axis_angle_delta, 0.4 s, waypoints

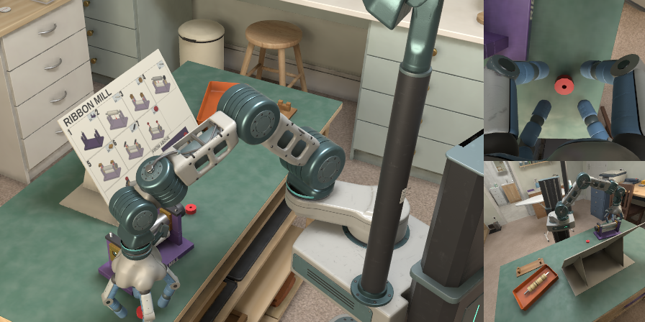R 240 539 30, 0 0 -100, -92 38 0, 62, tips 0 -40 157, 41 0 157, 0 41 158, -41 0 157. Base. Camera -579 1028 1090, 59 -55 -59, -67 -74 2

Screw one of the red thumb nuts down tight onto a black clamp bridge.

position: 0.1 0.0 -1.2; rotation: 0.92 -0.14 -0.38 0.2; gripper: 2.7; thumb: 0.0 1.9 0.0; index: -1.7 0.0 0.0; middle: 0.0 -1.9 0.0; ring: 1.9 0.0 0.0
